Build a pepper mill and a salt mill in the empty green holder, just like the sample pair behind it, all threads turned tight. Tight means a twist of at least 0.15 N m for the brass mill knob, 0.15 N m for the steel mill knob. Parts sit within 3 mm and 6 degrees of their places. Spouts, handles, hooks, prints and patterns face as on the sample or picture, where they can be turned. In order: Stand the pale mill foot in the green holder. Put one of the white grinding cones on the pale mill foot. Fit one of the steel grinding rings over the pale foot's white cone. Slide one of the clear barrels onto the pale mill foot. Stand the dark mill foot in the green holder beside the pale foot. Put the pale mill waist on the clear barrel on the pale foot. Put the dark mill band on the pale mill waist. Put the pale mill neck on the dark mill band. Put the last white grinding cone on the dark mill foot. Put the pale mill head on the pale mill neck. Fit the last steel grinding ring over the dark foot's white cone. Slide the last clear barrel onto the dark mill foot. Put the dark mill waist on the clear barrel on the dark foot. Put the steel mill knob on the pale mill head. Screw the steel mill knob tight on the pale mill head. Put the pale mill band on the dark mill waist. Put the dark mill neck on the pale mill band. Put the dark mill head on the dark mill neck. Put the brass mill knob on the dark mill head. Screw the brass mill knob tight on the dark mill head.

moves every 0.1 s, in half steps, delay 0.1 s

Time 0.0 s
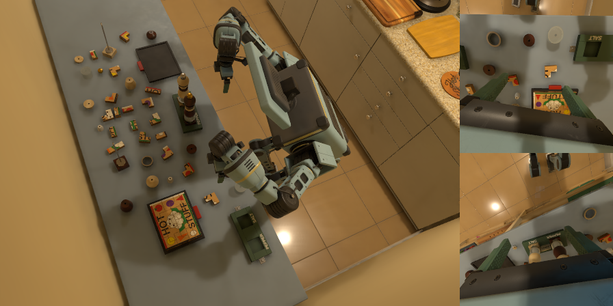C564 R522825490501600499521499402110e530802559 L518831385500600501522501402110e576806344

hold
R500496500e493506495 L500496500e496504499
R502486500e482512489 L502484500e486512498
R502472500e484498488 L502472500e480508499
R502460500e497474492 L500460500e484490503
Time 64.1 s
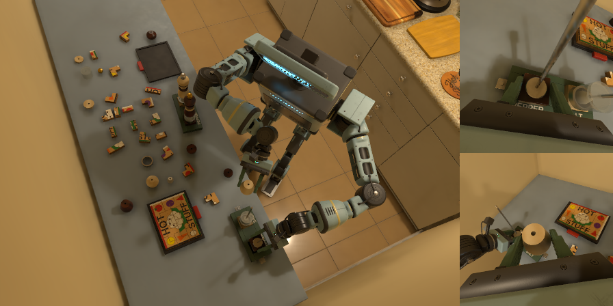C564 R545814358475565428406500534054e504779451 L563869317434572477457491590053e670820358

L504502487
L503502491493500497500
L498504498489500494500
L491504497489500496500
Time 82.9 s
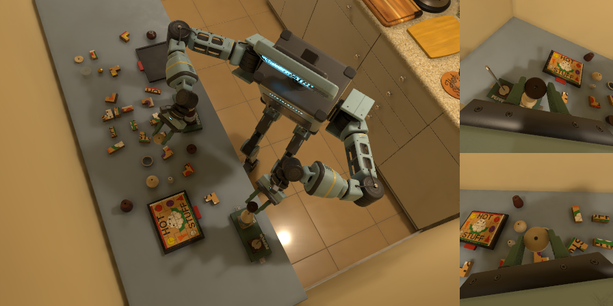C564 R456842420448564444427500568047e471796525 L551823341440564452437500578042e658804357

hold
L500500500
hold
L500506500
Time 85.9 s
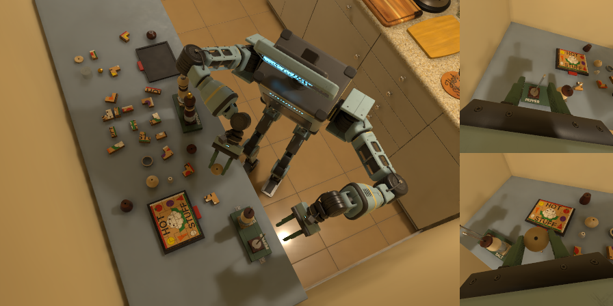C564 R523821375466565432411500545047e491773469 L577815317431564467458500591045e683805361

R602466432500488500500e571484427
R595468438500488500500e567488438
R579476450498490500500e559494450
R549484468498492500500
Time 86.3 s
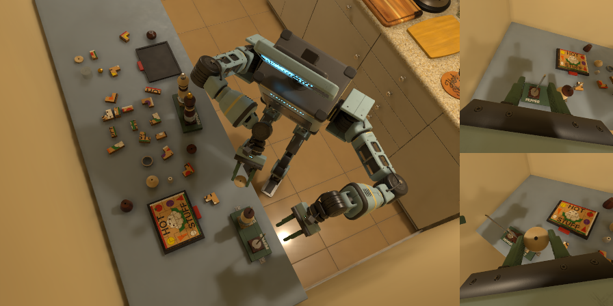C564 R543814362471565429407500537047e505771455 L577815317431564467457500590045e683804361

R524492484
R511494492
R509496494
hold
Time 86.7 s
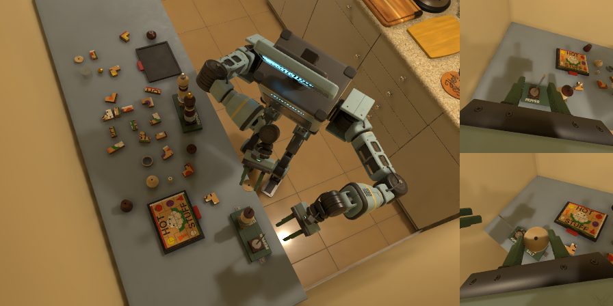C564 R547813359473564428407500536047e508771453 L577815317431564467457500590045e683805361

R502500498
hold
hold
hold
hold
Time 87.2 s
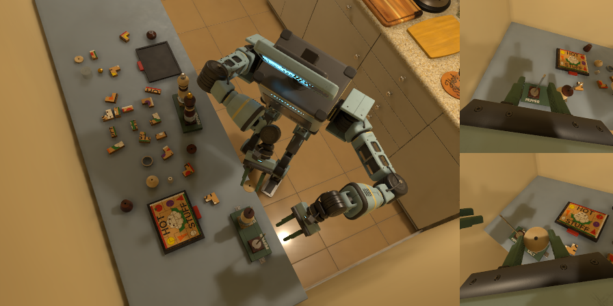C564 R547813359473564428407500536047e509771452 L577815317431564467457500590045e683805361

hold
R507504479
R513508455
R519514440
R518516436
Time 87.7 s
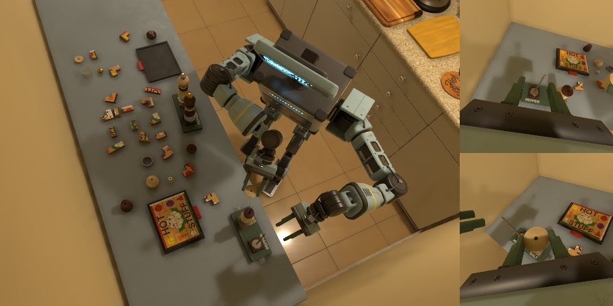C564 R550814351473565429407500536047e514774447 L577815317431564467457500590045e683805361

R514516449
R509516468
R504516487498498500500
R502514498
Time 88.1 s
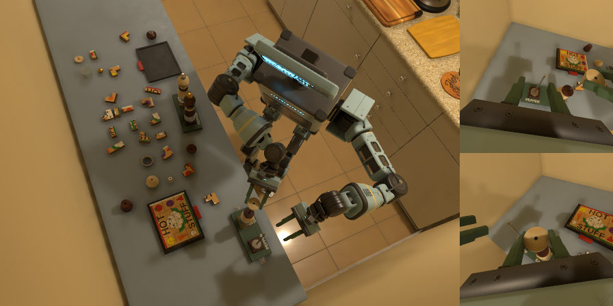C564 R552818343473564428406500535047e519778442 L577815317431564467457500590045e683805361

R500514500
R500514500
R500516500 L500500500
R500516500
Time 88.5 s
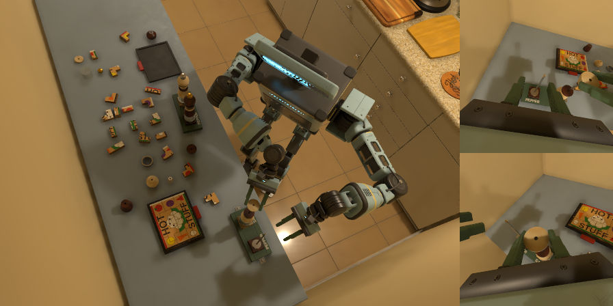C564 R552821343473564428406500535047e519779442 L577815317431564467457500590045e683805361

R500512500
hold
hold
hold
R500528500e500506498
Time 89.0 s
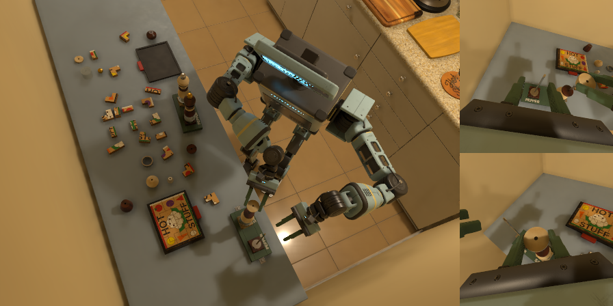C564 R552823343473564428406500535047e519780442 L577815317431564467457500590045e683805361

R500556500e501518492
R500566500
R500560500
R500546500
